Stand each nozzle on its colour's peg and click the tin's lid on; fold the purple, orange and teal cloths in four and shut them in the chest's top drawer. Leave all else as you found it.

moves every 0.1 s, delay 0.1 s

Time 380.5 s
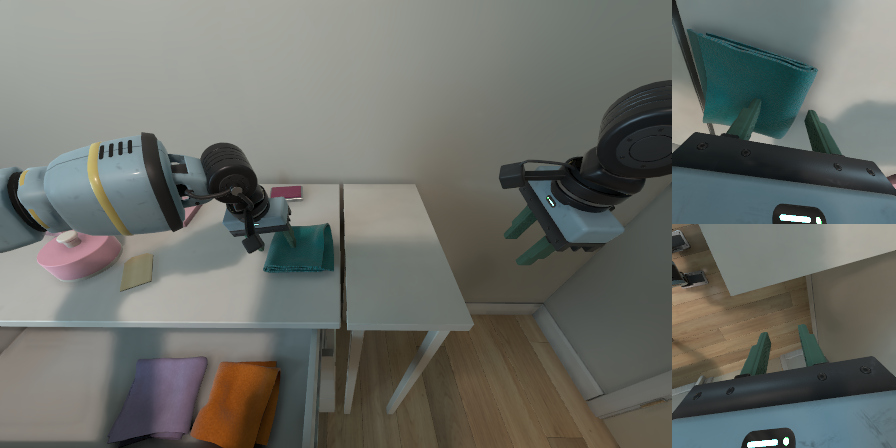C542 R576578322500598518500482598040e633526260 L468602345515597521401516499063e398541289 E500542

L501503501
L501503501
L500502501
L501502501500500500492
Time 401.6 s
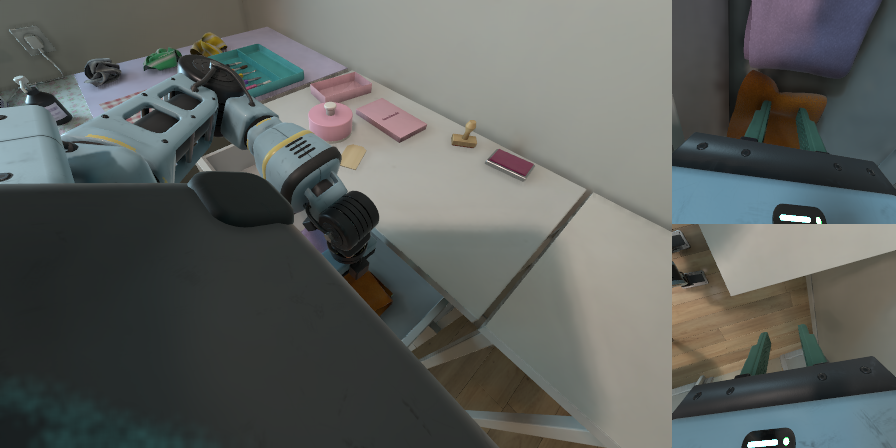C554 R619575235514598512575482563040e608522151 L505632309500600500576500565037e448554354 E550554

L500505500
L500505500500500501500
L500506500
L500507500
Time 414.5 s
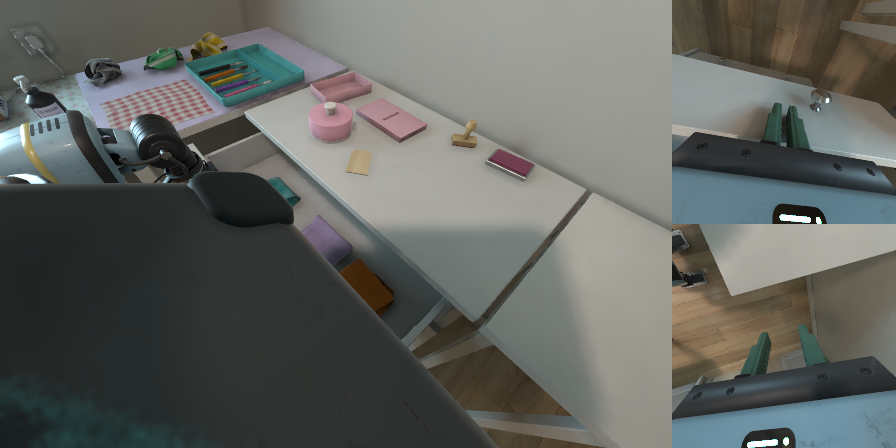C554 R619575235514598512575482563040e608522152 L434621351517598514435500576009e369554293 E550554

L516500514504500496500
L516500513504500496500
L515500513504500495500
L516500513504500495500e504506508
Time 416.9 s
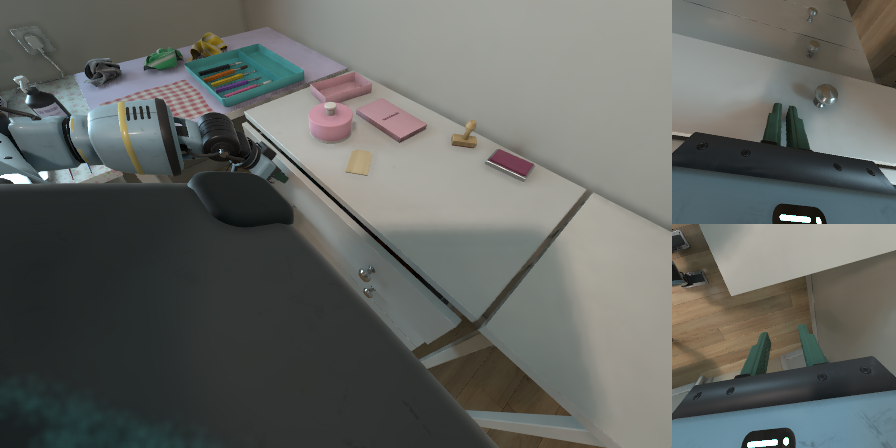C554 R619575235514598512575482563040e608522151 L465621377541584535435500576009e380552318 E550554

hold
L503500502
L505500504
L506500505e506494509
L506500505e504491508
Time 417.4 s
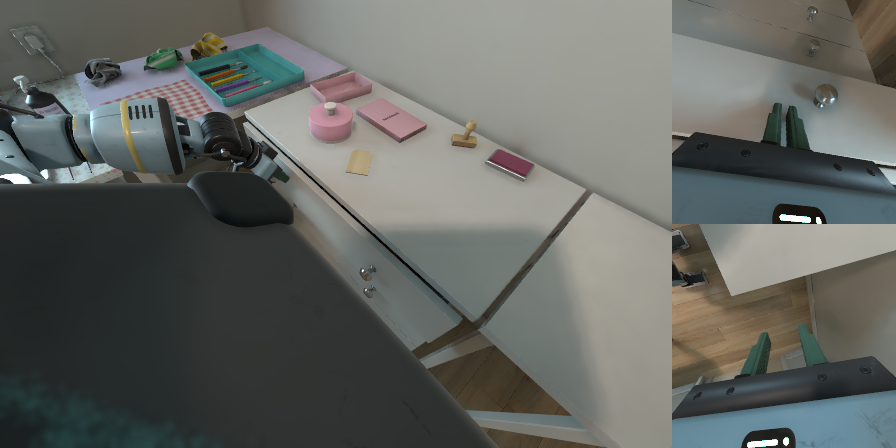C554 R619575235514598512575482563040e608522152 L466621378541584535435500576009e381551320 E550554

L506500504e504493507
L506500504e505496507
L506500504e504497506
L506500504
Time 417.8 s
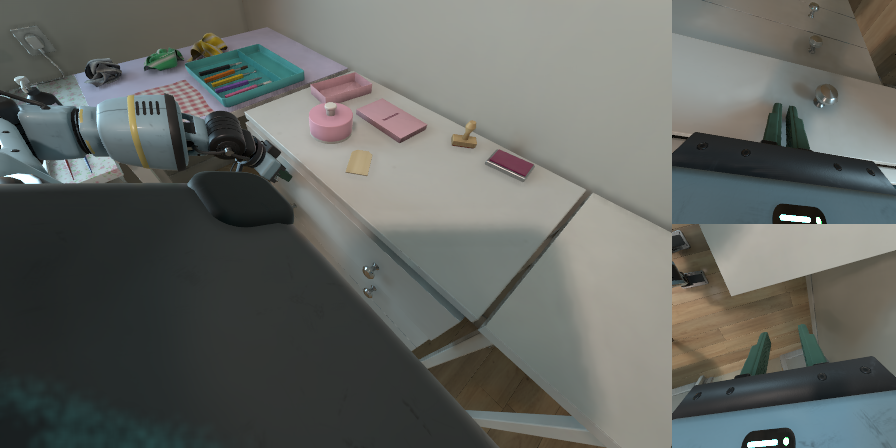C554 R619575235514598512575482563040e608522151 L467622379541584536435500576008e383549323 E550554

L506500504
L506500504
L506500504
L505500503
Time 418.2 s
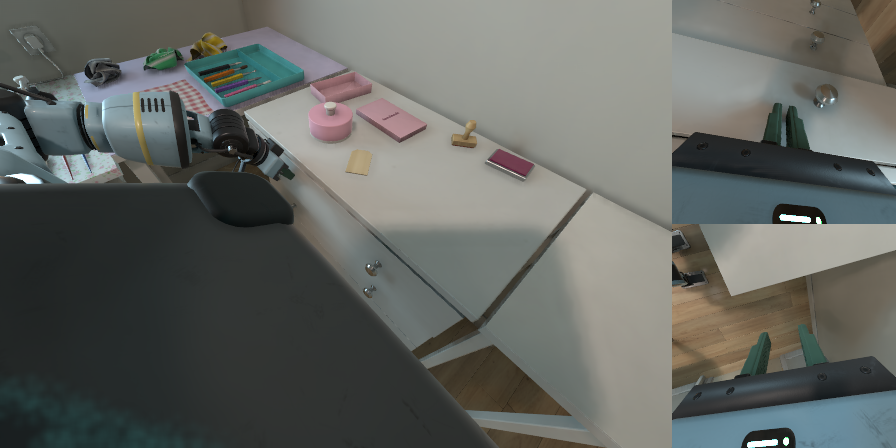C554 R619575235514598512575482563040e608522151 L469621381541584536435500576009e384549325 E550554

L504500503
L503500503
L504500503
L503500503
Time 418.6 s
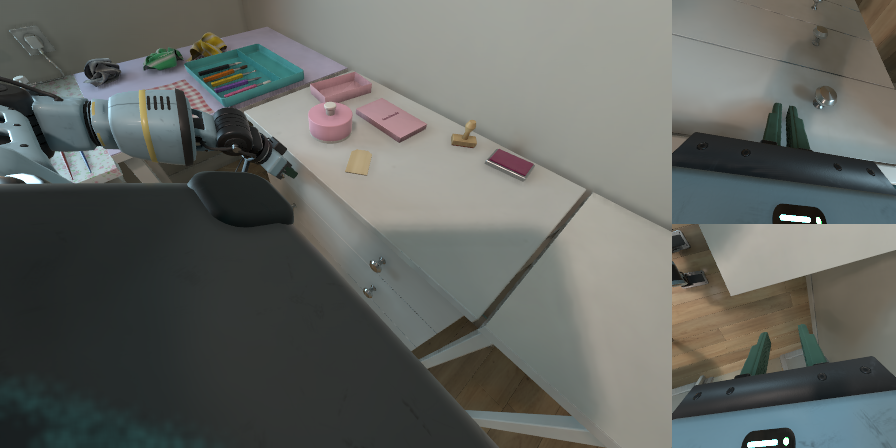C554 R619575235514598512575482563040e608522151 L471621382541584536435500576009e386548327 E550554

L503500503
L504500503
L505500504
L500500500500500500500
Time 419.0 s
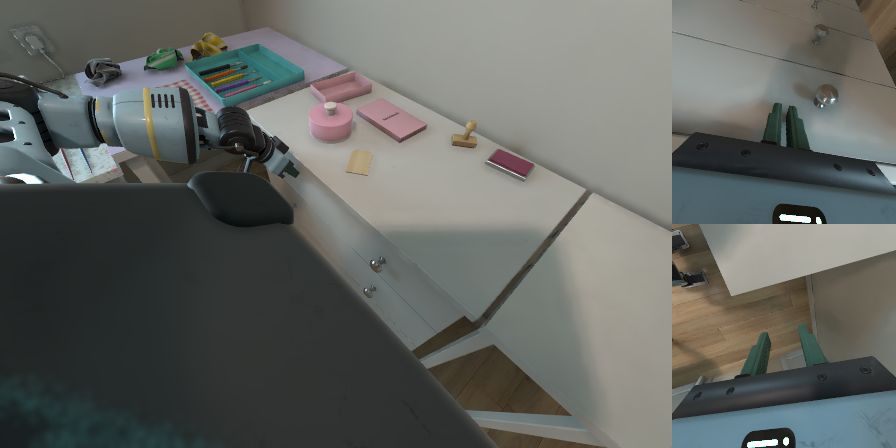C554 R619575235514598512575482563040e608522152 L472621383541584535435500576009e387548328 E550554

L500500500
hold
hold
hold
hold
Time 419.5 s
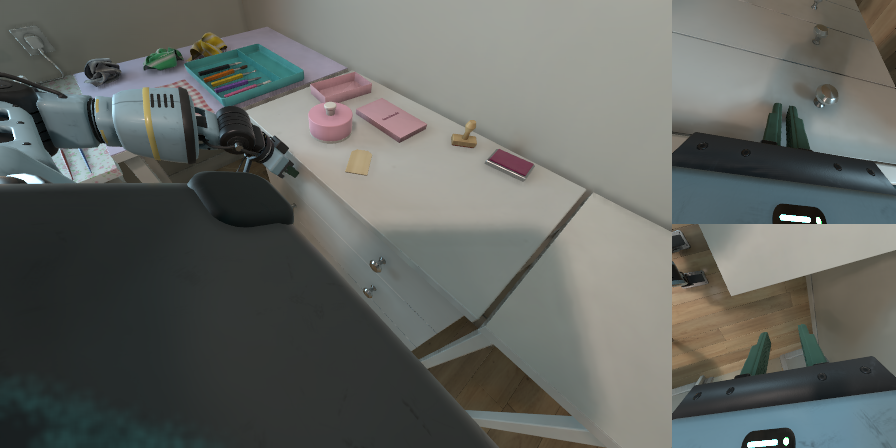C554 R619575235514598512575482563040e608522151 L471621383541584535435500576009e386548327 E550554

R500500500500500500540 L500500500500501499512
L496497496
L490493491500500500500
L483489485
L480486482500500501540
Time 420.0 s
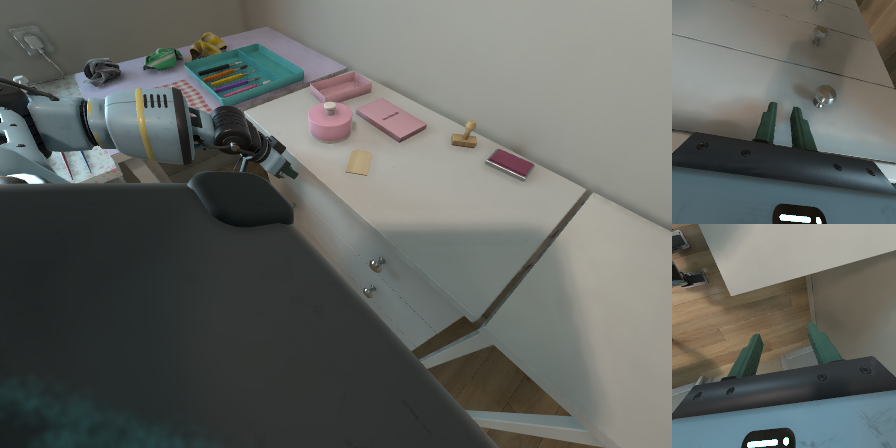C554 R618575235514598512575482563077e608522151 L468619380542584535435500576021e382549322 E550554

R500500500 L482482482498501503540
L486479482496502506540e490502484
L490476482494502508531
L492474482494502508500
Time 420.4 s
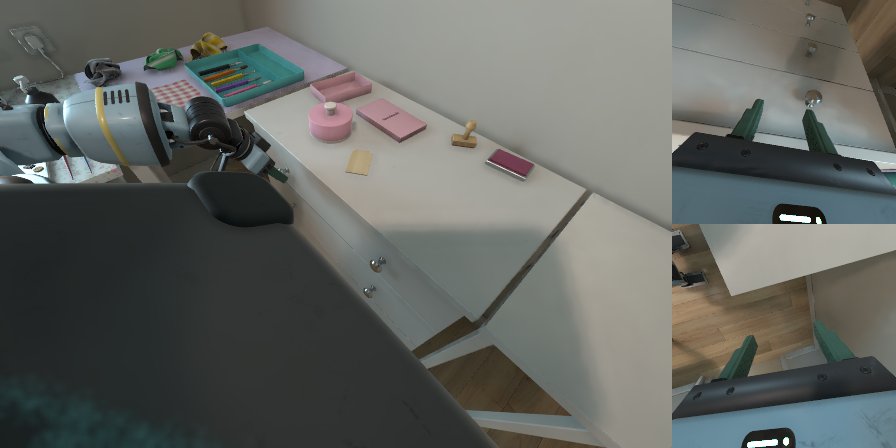C554 R619575235514598512575482563080e608522151 L461611372537587531437499578070e377549314 E550554

L492473482494503509500
L492473482494503509500
L494476484494502508500
L495479487495502507500
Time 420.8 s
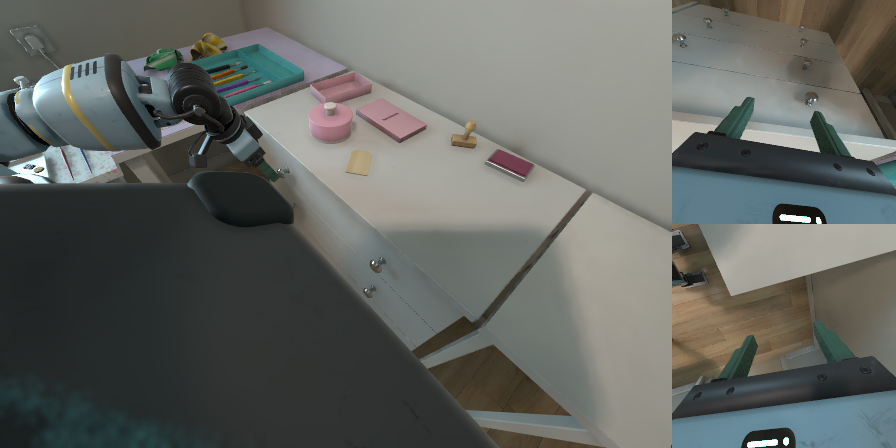C554 R619575235514598512575482563080e608522151 L458600364527594522440498580080e377547314 E550554

L496484490496502505500
L497489493497501504500e502503503
L498495496e501503502
hold
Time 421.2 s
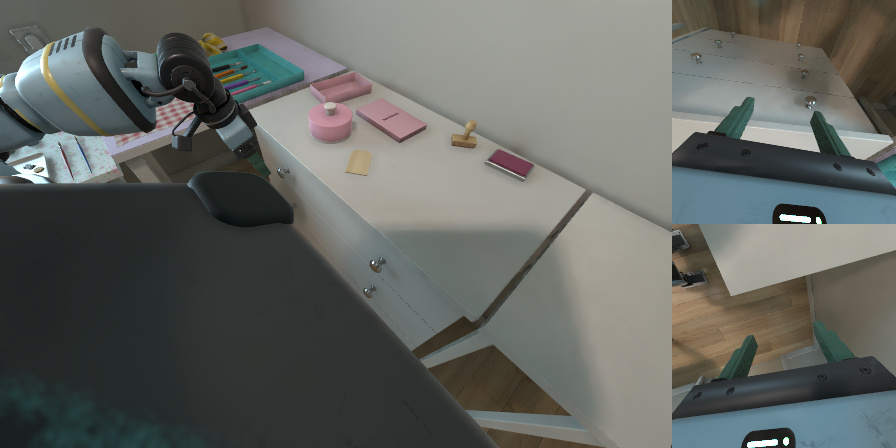C554 R619575235514598512575482563080e608523151 L456594360521596517442498582080e377547315 E550554

L500500500
hold
hold
hold
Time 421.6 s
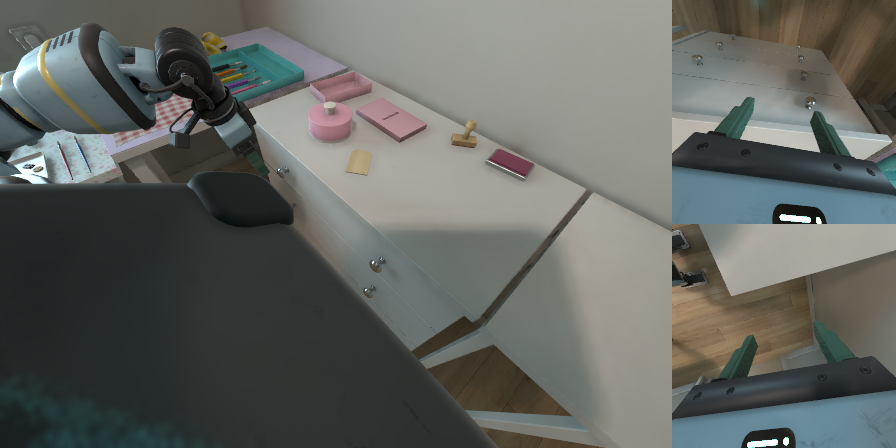C554 R618575235514598512575482563080e608522151 L456593360520596517442498582080e377546315 E550554

hold
hold
hold
hold
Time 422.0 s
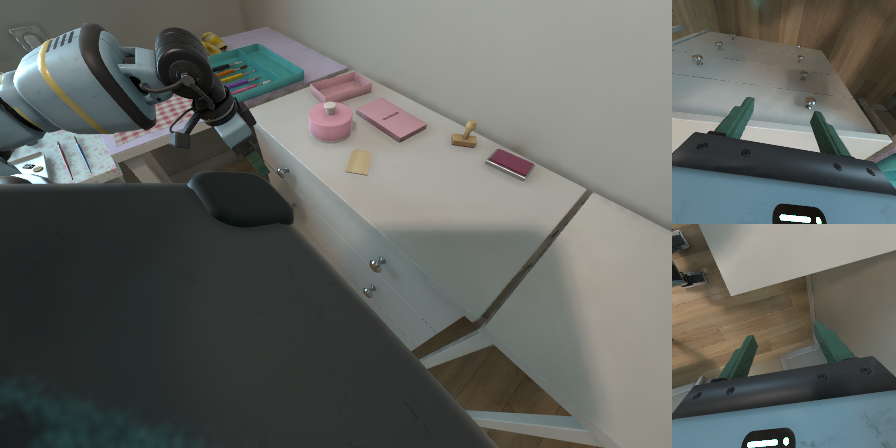C554 R619575235514598512575482563080e608522151 L456593360520596517442498582080e377546315 E550554

hold
hold
hold
hold
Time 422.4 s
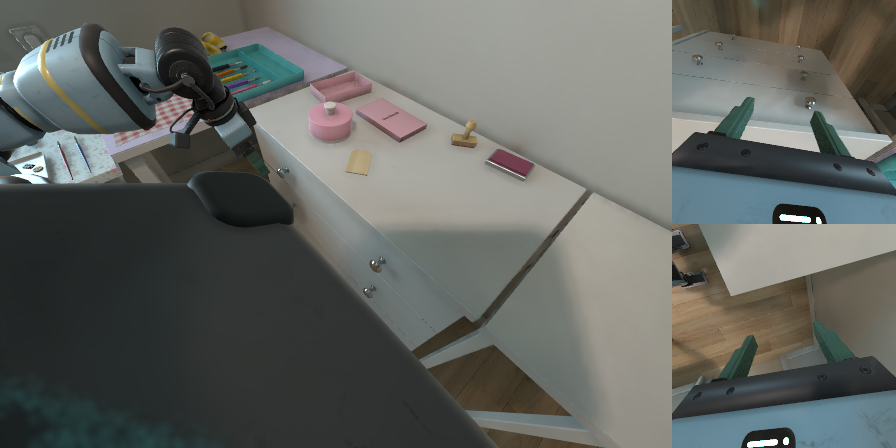C554 R619575235514598512575482563080e608522151 L456593360520596517442498582080e377546315 E550554

done
